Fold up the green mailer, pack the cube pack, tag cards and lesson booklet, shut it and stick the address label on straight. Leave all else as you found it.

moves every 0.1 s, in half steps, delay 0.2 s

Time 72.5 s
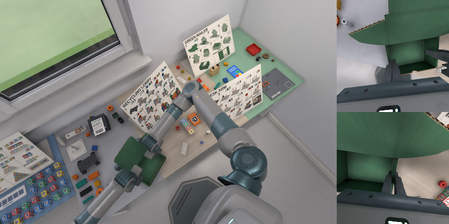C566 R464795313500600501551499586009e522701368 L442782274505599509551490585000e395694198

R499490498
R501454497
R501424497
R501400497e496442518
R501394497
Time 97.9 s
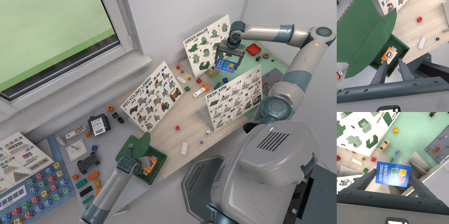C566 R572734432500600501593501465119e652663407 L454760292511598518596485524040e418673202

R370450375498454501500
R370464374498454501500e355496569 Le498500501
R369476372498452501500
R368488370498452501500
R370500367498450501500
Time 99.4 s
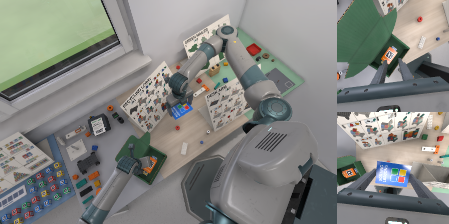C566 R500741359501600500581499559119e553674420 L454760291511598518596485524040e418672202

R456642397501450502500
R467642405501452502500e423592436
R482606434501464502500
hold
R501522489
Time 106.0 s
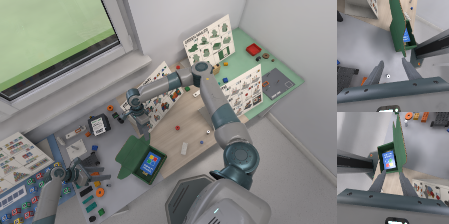C566 R449748331506588453430537561050e527688379 L398761279552585512574463444066e384684191

hold
hold
hold
R490516470503500501495 L506506500
R478532442503500501491 L511514501
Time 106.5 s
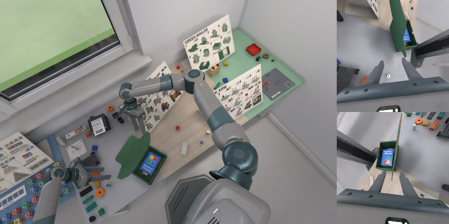C566 R445751336511586450420537547050e523690377 L398761279552585512574463444066e384684190

R471546415 L515522501
R470550407501500502495 L517524500503500501500
R469550405501500502500 L517524500
R471548409501500504500 L520524502
R479534433 L518524502
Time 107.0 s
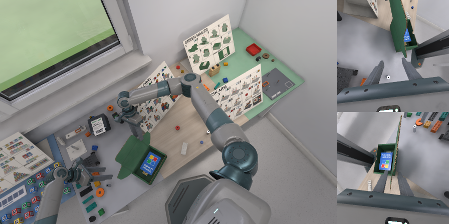C566 R440759322510586451420536547036e516696373 L400765280551585513574464444066e385686190

R489520462501500502464 L518524502e504512511
L518524502501498502500
R502500495501500502500 L518522502501498504500
R507500496506500511500 L516510499506498511500
R512498492511500519500e531492517 L513496495510500518500
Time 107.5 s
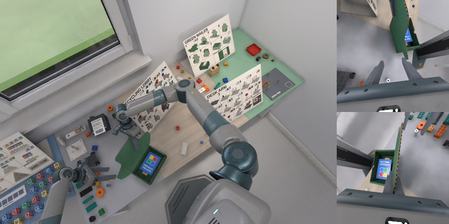C566 R437763314510587451420536547003e512700370 L403769280551585513575464444066e385688191

R517496488515500526500 L514484491515500525500
R521496487519500530500 L516478490516500528500
R523498486519500530500 L515478488517500530500
R521500487516500528500 L519478489518500528500
R516500490511500519500 L538480481513500519500e495478461
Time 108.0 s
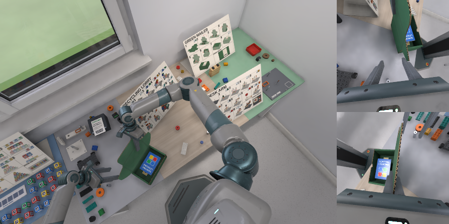C566 R439762312498591458416521550003e520698374 L406769280539590520579479442066e384684183

L559484473e497482472
L574488476
L582492487
R502504499501500502500 L586492504
L587492519
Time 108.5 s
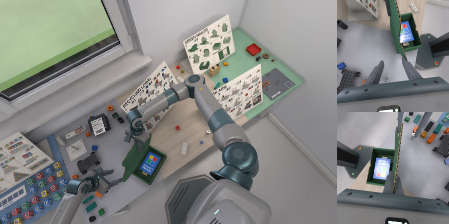C566 R442762311489592464414509550002e524698376 L414766276528592526581492441066e383681177

L578494535
R500504500 L565496547
L550498553
L538498555500500500483
L526498550e507502557
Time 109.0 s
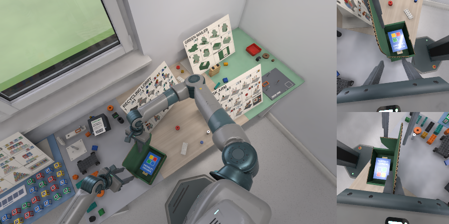C566 R442762310489592464414509550002e524698376 L429765281529592526580492441066e384682187

L518498545502500499469e507498552
L507500540502504499500e507502538
L501500534502508499490e507506532
L494500525502510499484e505508521
L496500514502512499500e503504516
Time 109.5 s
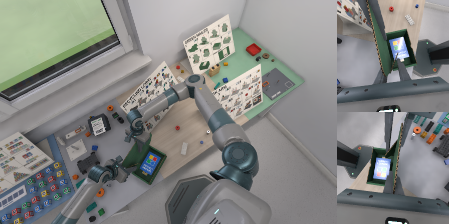C566 R442762310488592464414509550002e524698376 L433765291529592526580492440021e385683196

hold
hold
hold
L499498498500500500486
hold
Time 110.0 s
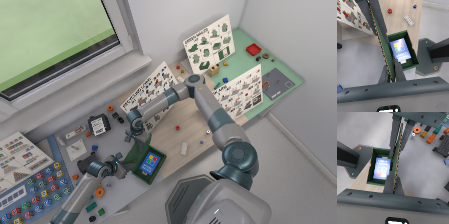C566 R442762311488592464414509550002e524698376 L433765293531592525576491436014e385683198

R502504499501498502527 L501498497500502500500
hold
hold
R500498500 L501498497
R504494505501500502505
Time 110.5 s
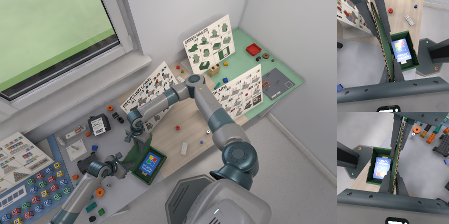C566 R442763311488592464414509551030e525698376 L433765293531592525576492436009e385683198

R521478535495500504500
R541460570490502508505
R556446601484502510500
R559446615481502513513
R539472620475496513500
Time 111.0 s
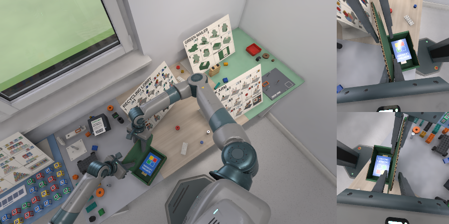C566 R445759317486591461414508551040e535696379 L432765293531592525576491436009e385683198

R514508620473492514513
R486544613471488514500
R469568595474486515500e480544484
R466582548479488513500e461550480
R470584498
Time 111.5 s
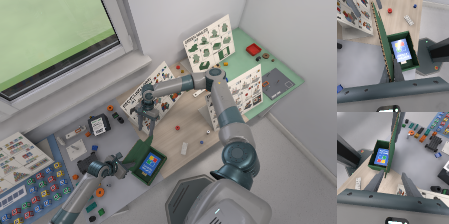C566 R450758341480581445411509546066e547697380 L433765293531592525576492436009e385683198

R480564473
hold
R496512489
hold
hold
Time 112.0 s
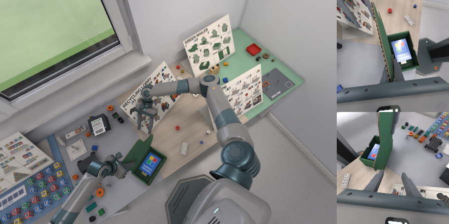C566 R445771342479576438409508541066e543704377 L433765293531592525576491436009e385683198

hold
hold
hold
R500498494 L501498496
hold
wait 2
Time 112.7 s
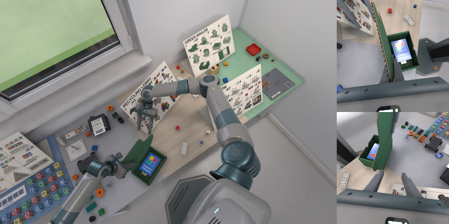C566 R445772342479576439409508541066e543704377 L433765293531592525576492436009e385683198

R499496498
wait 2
R509496495499508498500
R521496488497512499500
R540494474497512499500
R553492456
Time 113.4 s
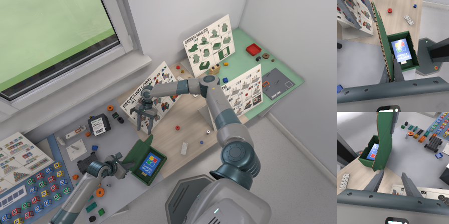C566 R446771341477576439410509544066e545703378 L433765293531592525576491436009e385683198

R556490441500504500500
R550490430
R533490419 L499498498
R517492414
R498494414e480508496
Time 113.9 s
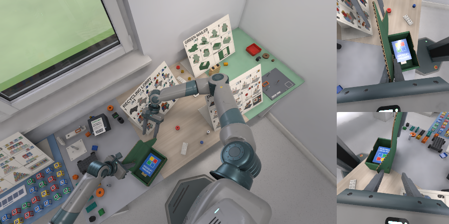C566 R455770331475576440412508547066e555702379 L433765293531592524575491435009e385683198

R481494420
R473496433
R468496445498500501480
R470498462500500500500
R470500474500500500475
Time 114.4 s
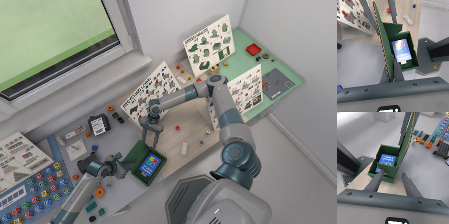C566 R452769317476576439412509547051e550704378 L432765293531592524576491435008e385683198

R471500484
R473500490500502500490
R481500494500504500486
R490498495500504500484
R495498498
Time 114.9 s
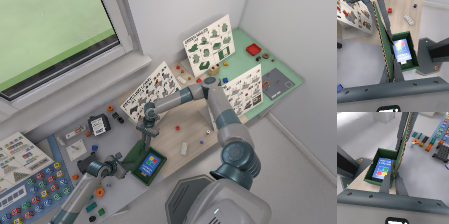C566 R447770313476576439412509547012e545706376 L432765293531592524576492436008e385683198

L503498497502502499514
L502498495500502500500
L500498487500502500536
L495498472
L492498458500498500514
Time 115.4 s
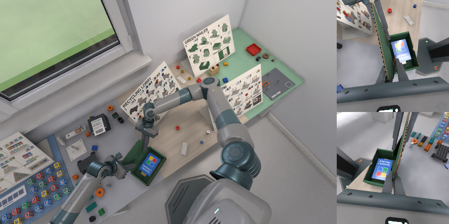C566 R446770313475576440413510548007e544706376 L432765292531592524576492435054e385683198

L485498444
L476498436
L463498435
L449492439498498501488
L429464472490494508500e492462477
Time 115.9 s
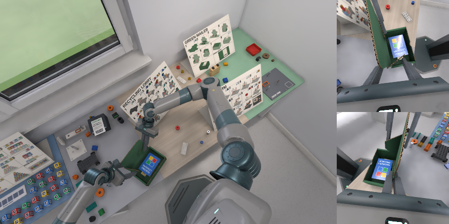C566 R446770313475576440413509548006e544706376 L429765283531592525576492436066e384682187

L410430510482488515491e493430530
L411402550474486524500e499402589
L433394576472486529500
L486404596476490534500
L536420610481494536500
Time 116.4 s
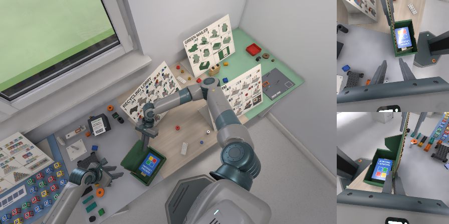C566 R446770313475576440413510548006e544707376 L412751287518597514582493443045e383670192

L573434619487496541500e563424688
L583444617490498539500e579428686
L564460586493500530500e567446638
L537476546e542472579
L513490514e517494530
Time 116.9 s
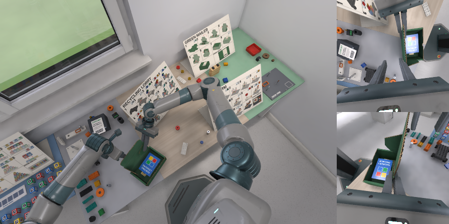C566 R446770313475576440413509548006e544707376 L423740307495600505583507445045e394654226

L502496499
hold
hold
L521496487
L539496472499502498500
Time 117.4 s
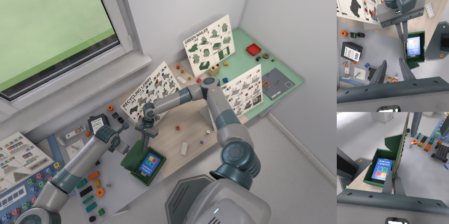C566 R446770313475576440413509548006e544707376 L425739309493600505583509445045e396653230

L556504460496502495500
L559518456494502489500
L556538460490502484500
L547556465487502481500
L533568474487500481500
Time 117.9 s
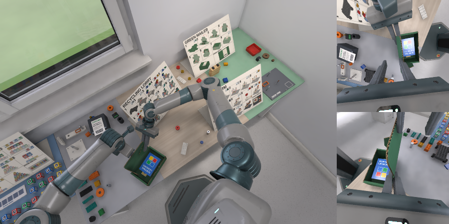C566 R446770313475576440413508548006e544707376 L434740303497600503583504444045e395654229

L521572482488500483500e501560510
L513566489492500488500e501548510
R501498497501500502514 L507554491
R501498497501498502500 L504538494
R504498499501496502534
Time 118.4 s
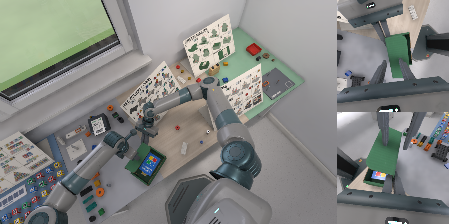C566 R446770313475576440413510548015e544707376 L439752300508600495582491444045e395664230

R512496504
R524496509500500500517
R537496521
R543496534
R545498550
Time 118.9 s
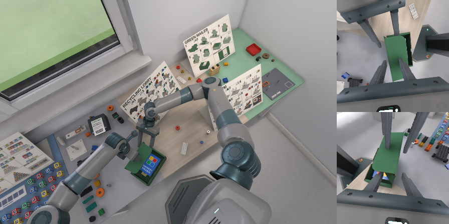C566 R449770315475576439412509547066e547706377 L439754300508600495582491444045e395665230

R544498559502502499496
R561502553508504497500e559470511
R577506533516506497492
R578516500529508492500
R561526468537510490496
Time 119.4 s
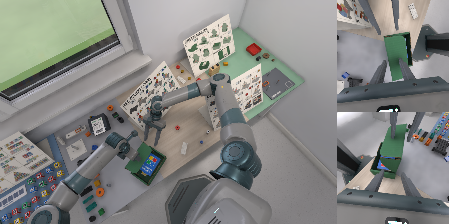C566 R460770325475578442413508549054e559701379 L439755300508600495582491444045e395665230

R530544441539512491500
R506554430533512493500
R495544442522508497500
hold
hold
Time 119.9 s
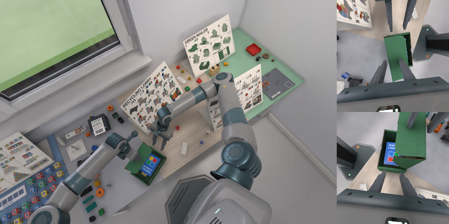C566 R467778316476590463417501556050e558703378 L439754300508600495582491444045e395665230

hold
hold
hold
R499512498501498497500
R499526498501496497500 L501502496
R501532497 L507506491501498502500
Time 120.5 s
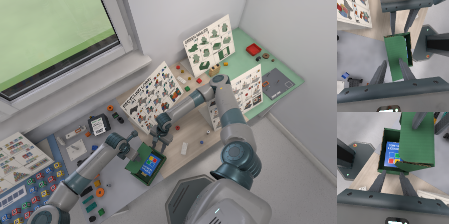C566 R466779315476590465418500557050e556704378 L439755300508600495582491444045e395665230

R501528497 L514512487501496504500
L525520481504496505500
L532528476505498509500
R502510499 L541536471512500515500
L546542467517500524500
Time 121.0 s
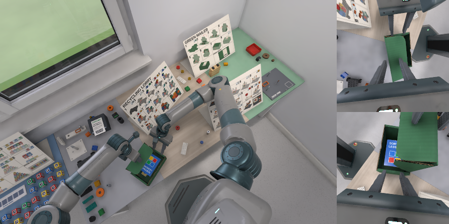C566 R466783315477591465417500555050e556706377 L442756298506600496583493445045e395666230

L547546465519500531500
L542548469520500533500
L535548473519500531500
L528548478517500526500
L525548481517500524500
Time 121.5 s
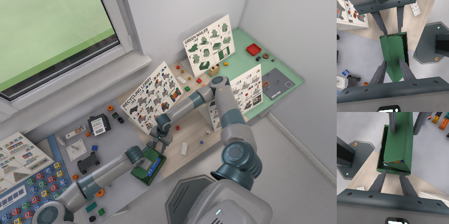C566 R466783315477590464417500555050e556706377 L451764292489599507583513445046e399669235

L522548484515500520500
L519544487513500519500e529540534
L515538488509500514500e524532528
L514534491505500509500
L510532492501500504520
